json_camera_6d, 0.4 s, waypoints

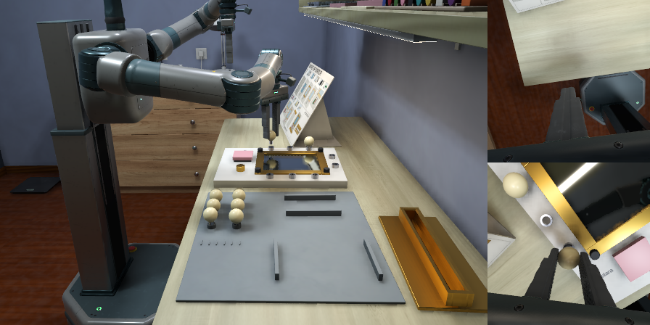R 97 -102 1451, 3 93 36, -76 25 -60, 34. L -58 -429 1712, 3 93 35, -5 36 -93, 0. Base. Camera 512, -3 -93 -36
{"right": {"position": [0.097, -0.102, 1.451], "rotation": [0.652, 0.254, -0.715, -0.758, 0.251, -0.602], "gripper": 0.034}, "left": {"position": [-0.058, -0.429, 1.712], "rotation": [0.998, -0.013, -0.056, -0.048, 0.356, -0.933], "gripper": 0.000}, "base": [0.000, 0.000, 0.000]}

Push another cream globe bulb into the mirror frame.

{"right": {"position": [0.098, -0.100, 1.452], "rotation": [0.652, 0.254, -0.714, -0.758, 0.255, -0.601], "gripper": 0.025}, "left": {"position": [-0.058, -0.429, 1.712], "rotation": [0.998, -0.013, -0.056, -0.048, 0.357, -0.933], "gripper": 0.000}, "base": [0.000, 0.000, 0.000]}
